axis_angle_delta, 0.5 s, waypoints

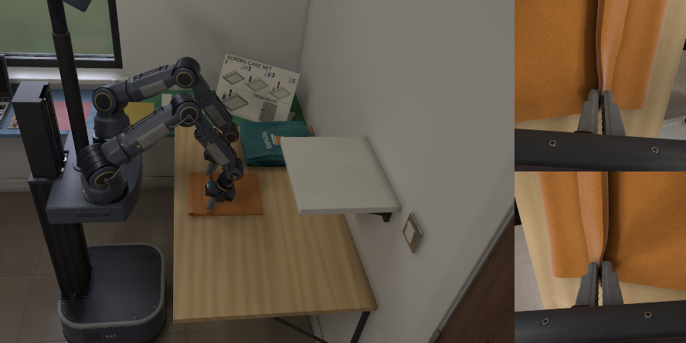R 443 -98 833, -37 6 -93, 93 1 -37, 4. L 449 109 832, -37 -5 -93, -93 2 37, 4. Base. Camera 337 -1443 2172, 16 75 -64, 99 -13 9

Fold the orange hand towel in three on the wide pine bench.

right position: 0.0 0.0 -0.1; rotation: -0.91 0.42 -0.01 0.5; gripper: 1.8
left position: 0.0 0.0 -0.1; rotation: 0.10 0.99 0.10 0.1; gripper: 1.8
base: 0.0 0.0 0.0
